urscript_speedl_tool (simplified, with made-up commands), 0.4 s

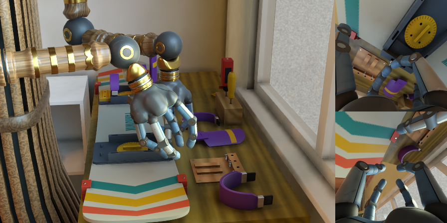R 20 556 1110, 46 88 -8, 87 -47 -14, 51, tips 0 -35 179, 35 0 179, 0 35 179, -35 0 179. L 3 628 1350, 1 100 0, -100 1 5, 3, tips 0 11 163, 132 0 168, 0 -11 163, -132 0 168. Base. Camera 743, 0 38 92, 100 1 0

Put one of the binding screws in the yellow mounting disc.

right: speedl(in_tool([0.000, -0.001, -0.001, 0.00, 0.00, 0.00]), a=5)
right: rq_move(189)
right: set_thumb([0.000, 0.000, 0.000])
right: set_index([0.000, 0.000, 0.000])
right: set_middle([0.000, 0.000, 0.000])
right: set_ring([0.000, 0.000, 0.000])
left: speedl(in_tool([-0.041, 0.220, 0.005, 0.01, 0.00, -0.22]), a=5)
left: rq_move(255)
left: set_thumb([0.000, 0.000, 0.000])
left: set_index([0.000, 0.000, 0.000])
left: set_middle([0.000, 0.000, 0.000])
left: set_ring([0.000, 0.000, 0.000])
set_base([0.000, 0.000, 0.000])
